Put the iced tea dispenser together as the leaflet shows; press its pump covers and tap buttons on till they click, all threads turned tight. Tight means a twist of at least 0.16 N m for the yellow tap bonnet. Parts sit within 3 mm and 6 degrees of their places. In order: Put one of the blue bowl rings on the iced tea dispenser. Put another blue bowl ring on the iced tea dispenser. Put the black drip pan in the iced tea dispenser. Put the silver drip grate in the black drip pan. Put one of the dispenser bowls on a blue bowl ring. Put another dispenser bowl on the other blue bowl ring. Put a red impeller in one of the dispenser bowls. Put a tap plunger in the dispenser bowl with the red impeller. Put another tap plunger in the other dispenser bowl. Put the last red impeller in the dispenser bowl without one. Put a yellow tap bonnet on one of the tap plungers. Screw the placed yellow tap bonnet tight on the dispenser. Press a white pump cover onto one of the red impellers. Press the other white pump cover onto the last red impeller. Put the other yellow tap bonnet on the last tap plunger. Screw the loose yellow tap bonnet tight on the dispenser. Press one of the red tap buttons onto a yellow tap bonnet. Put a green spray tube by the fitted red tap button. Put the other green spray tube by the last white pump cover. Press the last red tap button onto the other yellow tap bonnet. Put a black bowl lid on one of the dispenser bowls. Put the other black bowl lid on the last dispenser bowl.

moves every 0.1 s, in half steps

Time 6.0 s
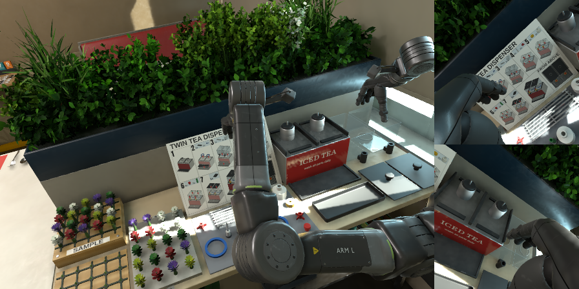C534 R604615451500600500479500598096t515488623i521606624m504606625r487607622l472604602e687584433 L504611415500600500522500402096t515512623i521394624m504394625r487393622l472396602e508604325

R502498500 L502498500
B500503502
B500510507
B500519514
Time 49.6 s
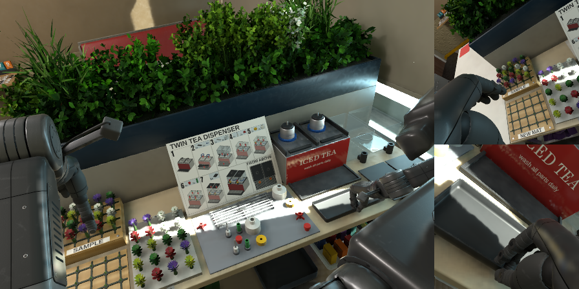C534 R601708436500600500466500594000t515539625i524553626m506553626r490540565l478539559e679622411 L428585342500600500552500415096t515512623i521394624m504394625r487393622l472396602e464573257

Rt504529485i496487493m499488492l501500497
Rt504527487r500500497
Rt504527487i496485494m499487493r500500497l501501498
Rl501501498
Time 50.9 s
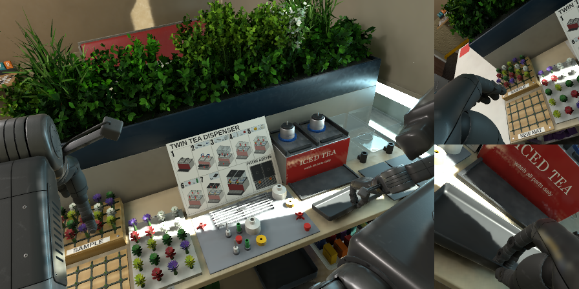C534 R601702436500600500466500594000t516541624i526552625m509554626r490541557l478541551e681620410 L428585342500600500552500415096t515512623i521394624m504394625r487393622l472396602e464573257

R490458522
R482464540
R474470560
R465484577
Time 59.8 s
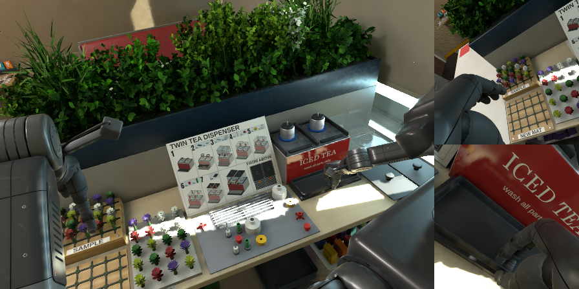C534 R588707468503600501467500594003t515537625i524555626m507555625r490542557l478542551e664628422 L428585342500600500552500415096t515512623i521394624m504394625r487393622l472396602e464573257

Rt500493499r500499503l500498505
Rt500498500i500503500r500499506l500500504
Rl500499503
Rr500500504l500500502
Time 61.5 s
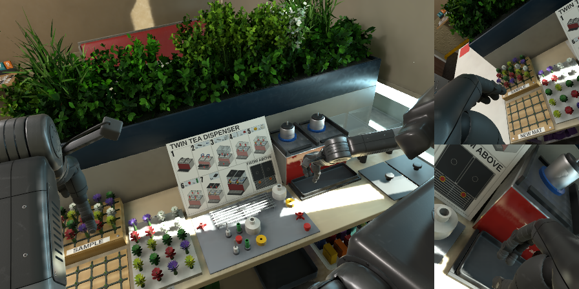C534 R565690463501600502467498594021t515528625i524565626m507565625r490540566l479540559e651627429 L428585342500600500552500415096t515512623i521394624m504394625r487393622l472396602e464573257

R395472474
R395476474
R395478474500500502500e399506514
R392484473502500502500e396504509
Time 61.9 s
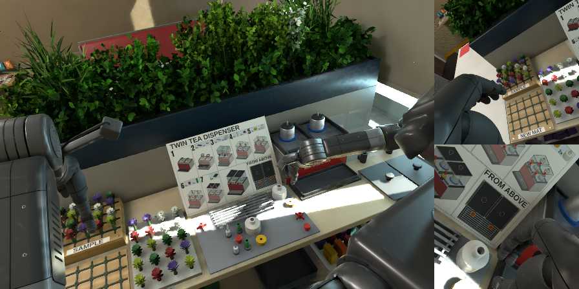C534 R541684457500600503466497594021t515528625i524565626m507565625r490540566l479540559e631629433 L428585342500600500552500415096t515512623i521394624m504394625r487393622l472396602e464573257

R394488472502500502500e394504503
R392494471e395508495
R394498472503500504500e395508487
R394504472
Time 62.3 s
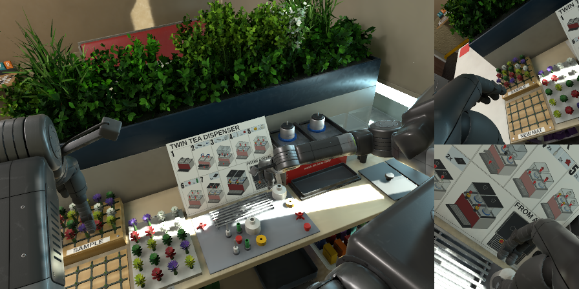C534 R519684452499600505466495594021t515528625i524565626m507565625r490540566l479540559e610630432 L428585342500600500552500415096t515512623i521394624m504394625r487393622l472396602e464573257

R398512472
R405524472500498502500
R418530476
R439532482
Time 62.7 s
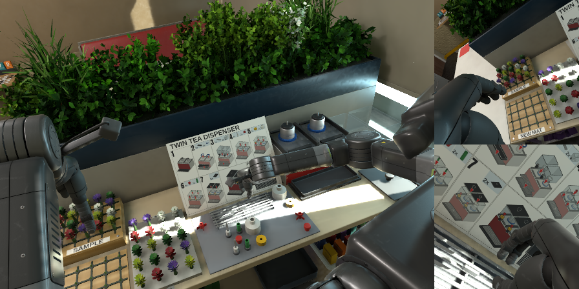C534 R502688447499600505465495594021t515528625i524565626m507565625r490540566l479540559e591634426 L427585342500600500552500415096t515512623i521394624m504394625r487393622l472396602e464573257

R461532488502500502500
R483530495e476510484
R498528498e493508493
R504516499500500502500
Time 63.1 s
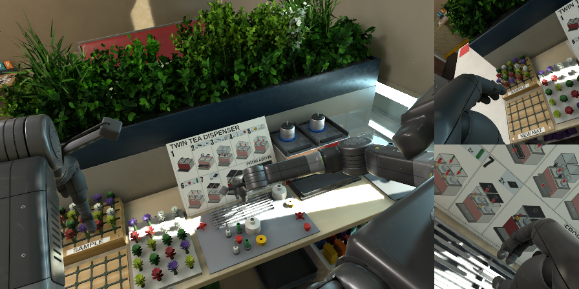C534 R497695446498600506465494594021t515528625i524565626m507565625r490540566l479540559e585636422 L428585342500600500552500415096t515512623i521394624m504394625r487393622l472396602e464573257

hold
R502498500
hold
hold
R502510500
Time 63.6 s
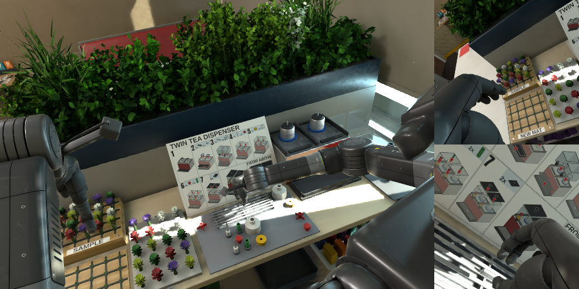C534 R497695446498600506466494594021t515528625i524565626m507565625r490540566l479540559e585636422 L428585342500600500552500415096t515512623i521394624m504394625r487393622l472396602e464573257

R504520501
R504530499
R502530500
R502528500
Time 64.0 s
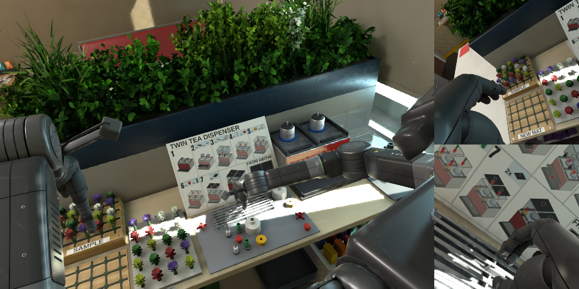C534 R497701446498600506466494594021t515528625i524565626m507565625r490540566l479540559e585639421 L428585342500600500552500415096t515512623i521394624m504394625r487393622l472396602e464573257

R502522500
hold
R502504500
hold
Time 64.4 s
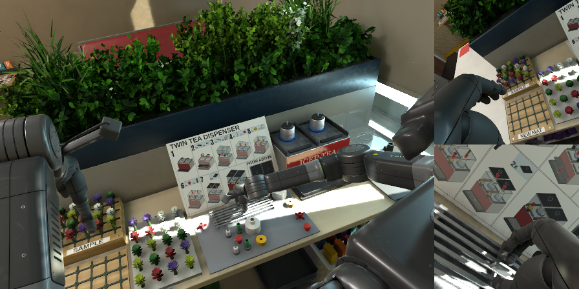C534 R497704446498600506466494594021t515528625i524565626m507565625r490540566l479540559e585641420 L428585342500600500552500415096t515512623i521394624m504394625r487393622l472396602e464573257

Rt500506500i500494500m500495500
hold
Rt500506500i500494500m500495500
Rt500505500i500493500m500495500
